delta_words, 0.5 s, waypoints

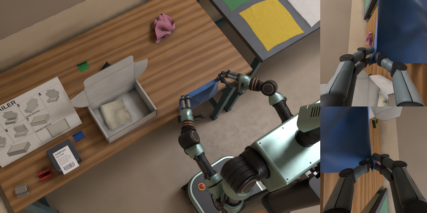R 386 1506 766, -87 32 36, -21 -92 32, 0, tips 0 -7 146, 12 5 147, -12 3 147. L 210 1508 648, 0 33 95, 21 92 -32, 0, tips 0 6 147, 12 -6 147, -12 -5 148. Base. Camera 2476, 6 93 37, 100 -6 0

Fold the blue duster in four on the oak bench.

R left 36 down 16 away 54 tipnear 3 cw 1 tipright 3t500512495i500491496m500491496 L left 36 down 16 away 54 tipnear 4 ccw 1 tipright 2 open 1t500487493i500510495m500511495 B500500500
